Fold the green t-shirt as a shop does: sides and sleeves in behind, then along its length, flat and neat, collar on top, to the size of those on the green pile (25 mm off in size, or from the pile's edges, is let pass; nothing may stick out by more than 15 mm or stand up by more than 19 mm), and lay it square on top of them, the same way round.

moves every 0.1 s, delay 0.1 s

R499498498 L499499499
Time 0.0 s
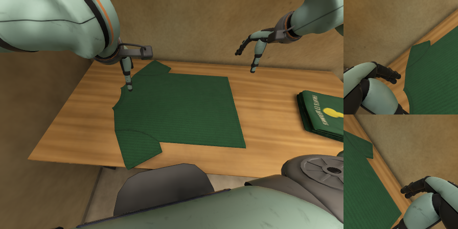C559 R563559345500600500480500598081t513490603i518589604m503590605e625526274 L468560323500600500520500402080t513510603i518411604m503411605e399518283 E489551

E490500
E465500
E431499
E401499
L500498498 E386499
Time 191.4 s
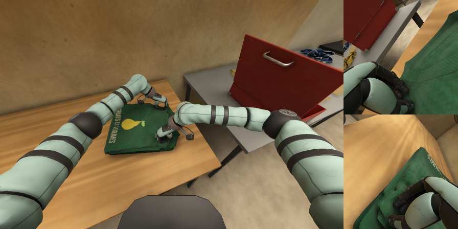C549 R490624317500600500401500487012t512527604i518551605m504551605e581570303 L483624370500600500401500487011t513473604i518449605m503449605e430574303 E500542

Rt501510497i500494498m499498499 Lt499502501
Ri499494498
Rt500505498i500497499m500499500 Li500499500
R500499499t500500501i500500501m500501501
Rt500498501i500501501 Li500499499
Rt500497501i500502501
Rt500498501i500501501m500501501
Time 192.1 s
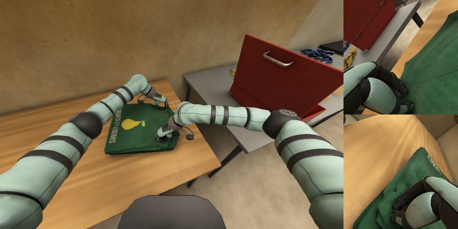C549 R490624317500600500401500487000t513535603i517546604m503549604e581570303 L483624370500600500401500487011t513473605i517448605m503448605e430574303 E500542

Rt500497501
Ri500502501 Lt499503500i501500500
hold
hold
Li500500501
Rt500499501 Lt499502500
hold
hold
Ri500501500
hold
Rm500500501
hold
hold
Lt499501501
Li499500499
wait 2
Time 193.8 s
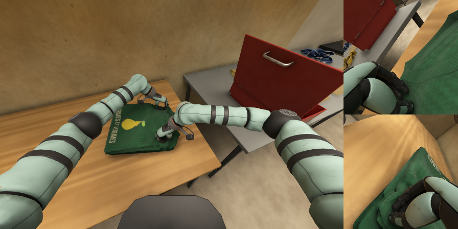C549 R490624317500600500401500487004t513531605i517547604m503548605e581570303 L483624370500600500401500487011t512473605i518449605m503448605e430574303 E500542

Lt500502500
hold
hold
Li501500501
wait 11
Lt499501501
Li500499499
hold
hold
hold
hold
Lt500502500i500500501
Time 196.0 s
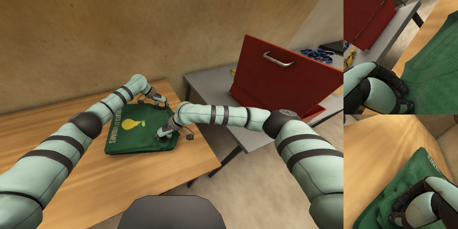C549 R490624317500600500401500487004t513531605i517547604m503548605e581570303 L483624370500600500401500487011t513472605i518448605m503448605e430574303 E500542

hold
hold
hold
Li499500500
hold
Lt499502500
hold
hold
Li501500500
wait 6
R501500499 L501499499
R503500499 L502499499
R504500499 L503499499
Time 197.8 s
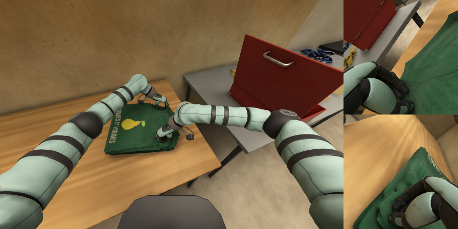C549 R490624317500600500401500487004t513531605i517547604m503548605e582570303 L484624370500600500401500487012t513473604i518449605m503448605e430574303 E500542

R504500499 L504500499
R505500500 L505500499
R506500500 L505500499
R506500499 L505500499t500501500
R506500499 L505499499
